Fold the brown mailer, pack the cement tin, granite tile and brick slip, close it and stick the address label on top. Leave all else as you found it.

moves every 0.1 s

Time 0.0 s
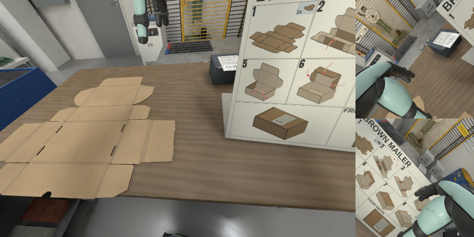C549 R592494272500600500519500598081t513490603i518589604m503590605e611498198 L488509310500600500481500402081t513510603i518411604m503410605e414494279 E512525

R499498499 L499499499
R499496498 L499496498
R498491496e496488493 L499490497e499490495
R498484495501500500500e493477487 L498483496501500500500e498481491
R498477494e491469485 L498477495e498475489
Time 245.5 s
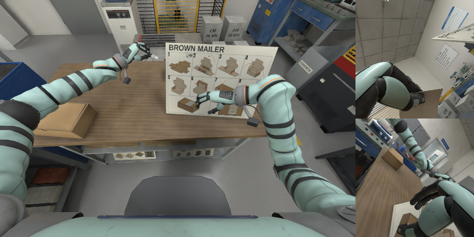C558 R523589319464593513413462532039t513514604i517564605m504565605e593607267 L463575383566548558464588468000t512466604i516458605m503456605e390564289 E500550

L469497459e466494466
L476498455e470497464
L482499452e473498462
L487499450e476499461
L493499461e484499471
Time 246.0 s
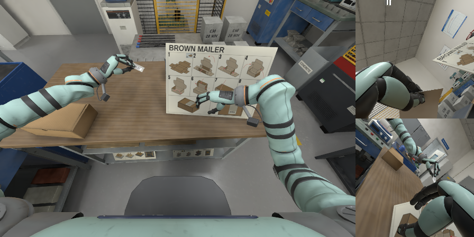C558 R523589319465593513413462532039t513514604i517564605m504565605e593607267 L450574359566548558464588468000t512466604i516458605m503456605e373562267 E500550

L498500481
hold
hold
hold
L501498498
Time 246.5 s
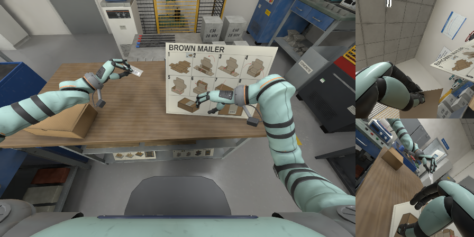C558 R523589319465593513413462532039t513514604i517564605m504565605e593607267 L450574354567548558464588469000t512466604i516458605m503456605e371562264 E500550

hold
B499505500
B496514499
B493524499
B491534499
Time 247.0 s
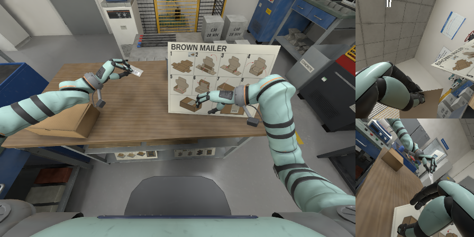C558 R522589319464592513413462532039t513514604i517564605m504565605e591606267 L449574354566548557464588468000t512466604i516458605m503456605e369562263 E500550

B489543499
B487550498
B485556498
B484560498
B483562498
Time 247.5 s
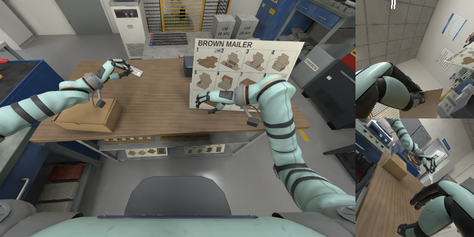C558 R523589319464593513413462532039t513514604i517564605m504565605e593607267 L450574354567548558464588469000t512466604i516458605m503456605e371562264 E500550

B483563498
B483564498
B484561498
B485557498
B486551499
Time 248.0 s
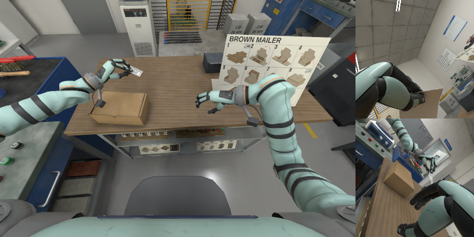C558 R523589319465593513413463532039t513514604i517564605m504565605e594607267 L450574354567547558465588469000t512466604i516458605m503456605e372562264 E500550

B488545499
B491537499
B493527499
B495517499
B498508500
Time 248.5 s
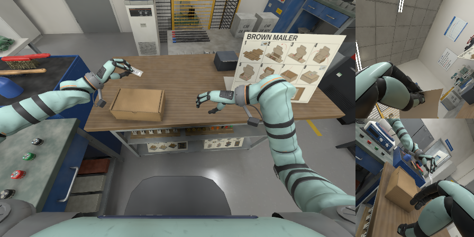C558 R524589319465593513413463532039t513514604i517564605m504565605e595607267 L451574354567547557465588469000t512466604i516458605m503456605e373562265 E500550

hold
hold
hold
hold
hold
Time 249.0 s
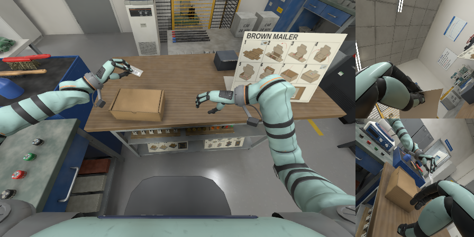C558 R523589319465593513413462532039t513514604i517564605m504565605e593607267 L450574354567548558464588469000t512466604i516458605m503456605e371562264 E500550

hold
hold
Lt501488495m501503498
hold
R498498500 L501499498500500499500
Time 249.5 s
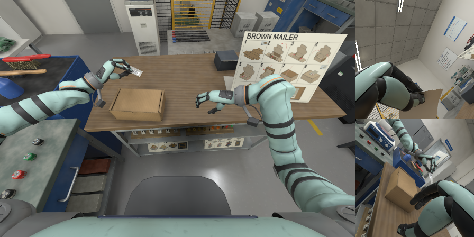C558 R523589319465593513413462532039t513514604i517564605m504565605e593607267 L450574354567547558464588469000t512466604i516458605m504456604e371562264 E500550

R483497508498502496500 L502501490498499494500
R465496518496504491500e480483541 L504504482496498489500
R456495523495505489500e470477549 L504506478495497486500
R454494524495505488500e466474547 L504506478494497485500
R454494524496505488500e462471543 L505505477494498485500
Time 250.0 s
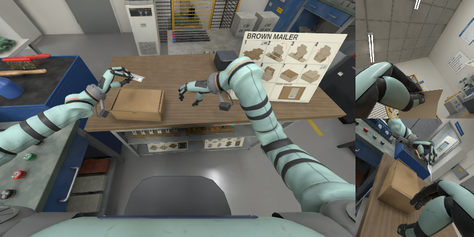C558 R506588329481598507411479540039t513514604i517564605m504565605e582597287 L452577346573538557484590460000t512466604i516458605m504456604e372575255 E500550

R455494523496505489500e459471537 L506505477495498486500
R456495523496505489500e456470532 L507505477495497486500
R458495522496505490500e455469526 L507505478495497486500
R473495514498504494500 L504503486497499491500
R491497504500502498500
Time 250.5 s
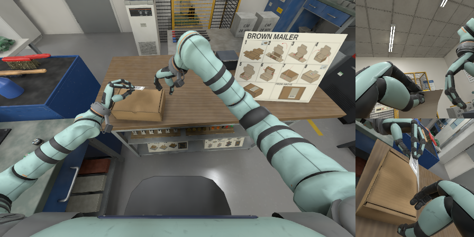C558 R485586340500600499412500548039t513514604i517564605m504565605e561581302 L454580335578525558508587452000t512466604i516458605m504456604e378591242 E500550

L503498498
hold
hold
L500498499500500499500
L501501500
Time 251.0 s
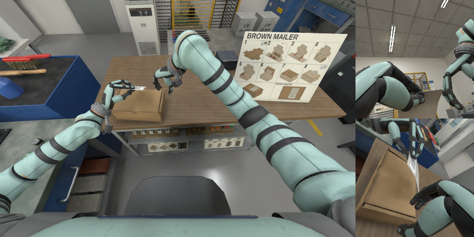C558 R484586340500600500412500548039t513514604i517564605m504565605e560581302 L454579335578524557508587452000t512466604i516458605m504456604e377591242 E500550

L502508503499500499500
L503513504498500498500
L502515503
L501515500499500500500
L501514496
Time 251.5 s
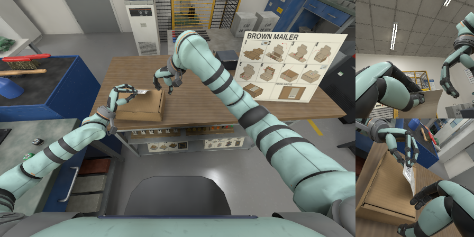C558 R484586340500600500412500548039t513514604i517564605m504565605e560581302 L455587336579524557510586450000t512466604i516458605m504456604e378592244 E500550

R493499502500499500500 L501514492
R477502509500496500500 L500513491500500500500
R464504514500495500500e473483507 L500514492
R460504515500494500500e476472510 L500515494
R461504516501494501500e475468509 L500512495
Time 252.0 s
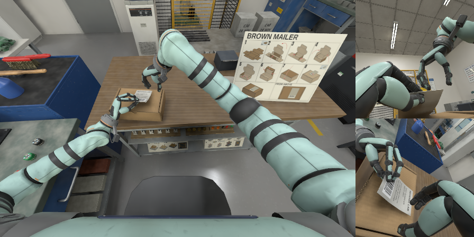C558 R470588346501600499409501542039t513514604i517564605m504565605e550573306 L455596333579524557510586450000t512466604i516458605m504456604e378593242 E500550

R462504517501495501500e467473504 L501504497t503488496
R470510512501496501500e468487498
R485524504
R497528499
R502520498
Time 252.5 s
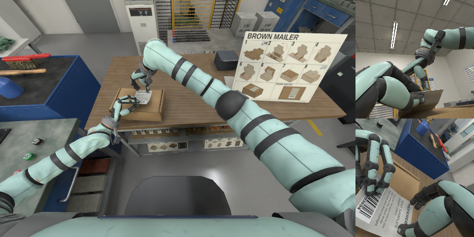C558 R458598351501600499407501536039t513514604i517564605m504565605e539569305 L455597332579524556510586450000t512466604i516458605m504456604e379593241 E500550

R502512498
R501509498
R500507499
hold
Rt500501500i501501500
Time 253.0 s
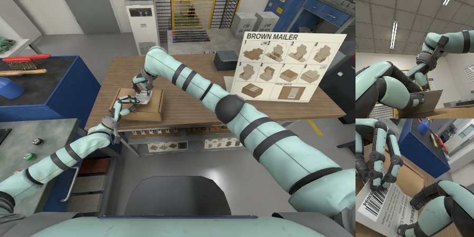C558 R457602352499600500407499536038t513513604i517563605m503564604e539572304 L455597333579524557510586450000t511466604i516458605m504456604e378593242 E500550

Rt500502500i501502500
hold
Lt502493497i501505498m500502499
Ri500502501 Lt500499500i500501500m500501500
Rt500503500m500501502 Lt500501500i500499500m500499500
Ri500503501m500502502 Lt500501500i499497501m500498500
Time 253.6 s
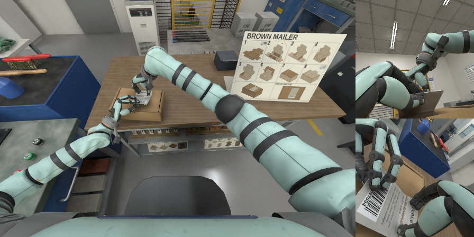C558 R457602352499600500407499536038t513513604i518563605m503564605e539572305 L455597333579524556510586450000t511468604i516459605m504456605e378593242 E500550

Lt501501500m500497500
Lt501502500i499496501m500497500
Rt500502500 Lt501507500i499488501m500494500
Lt502507500i501488501m500495501
Ri501504500m500503502 Lt503507500i502493499
